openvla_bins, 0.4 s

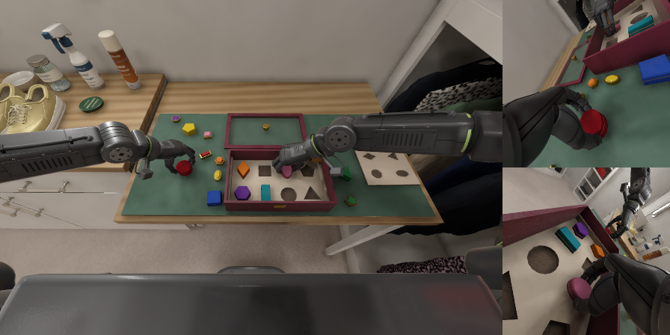R 110 6 587, -1 41 91, -100 0 -1, 30, tips 12 17 104, 19 59 105, 5 60 105, -8 36 47, -18 35 43. L -210 -5 585, 0 54 84, -74 56 -36, 41, tips 13 -11 105, 21 -64 105, 5 -65 105, -8 -35 47, -19 -35 43. Base. Head 0 57. Camera 538, 0 -54 -84

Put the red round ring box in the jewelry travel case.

128 126 125 128 128 128 114 128 125 128 128 132 128 128 132 128 128 128 128 128 128 128 189 117 80 128 158 175 83 128 128 128 128 128 128 128 128 128 128 128 128 128 128 128 128 128 128 128 128
